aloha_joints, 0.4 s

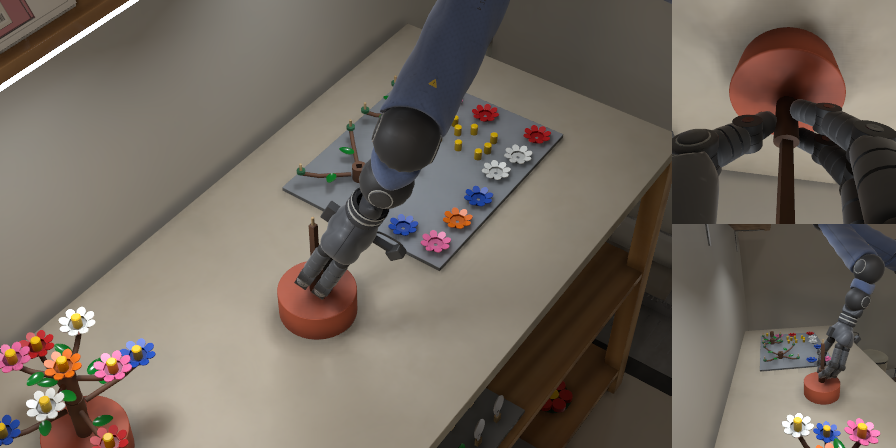R joints 117 8 -121 107 -62 -7 101, 793 68 89, 43 -3 -90, 8 100 0, 13, tips 0 -18 177, 15 15 177, -15 19 179. Torso joints 551. Base. Camera 306 1153 1390, 27 -65 -71, -93 -36 -3
[2.034, 0.147, -2.113, 1.866, -1.080, -0.129, 1.758, 0.08, 0.000, -0.018, 0.177, 0.015, 0.015, 0.177, -0.015, 0.019, 0.179, 0.551, 0.000, 0.000, 0.000]

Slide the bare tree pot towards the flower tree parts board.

[2.036, 0.145, -2.111, 1.868, -1.084, -0.127, 1.760, 0.14, 0.000, -0.023, 0.176, 0.015, 0.020, 0.177, -0.015, 0.024, 0.179, 0.551, 0.000, 0.000, 0.000]
